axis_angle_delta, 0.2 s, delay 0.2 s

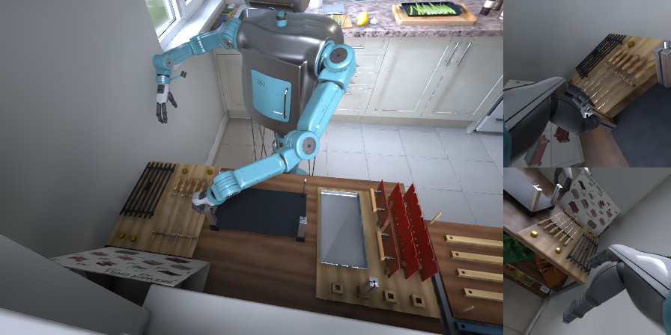R 386 -403 217, 0 0 -100, 90 43 0, 96, tips 15 -12 123, 21 106 124, 4 106 125. L 619 85 140, 0 0 -100, -50 87 0, 18, tips 15 -30 124, 23 -63 126, 7 -63 125. Base. Camera 837 552 921, -46 -46 -76, -64 76 -8

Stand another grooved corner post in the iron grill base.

right position: 0.0 0.0 0.0; thumb: 0.0 0.0 0.0; index: 0.0 0.0 0.0; middle: 0.0 0.0 0.0
left position: 0.0 0.0 -0.9; rotation: 0.36 -0.37 0.85 0.1; gripper: 0.4; thumb: 0.0 -0.5 -0.1; index: -0.1 0.3 -0.1; middle: 0.0 0.2 0.0
base: 0.0 0.0 0.0
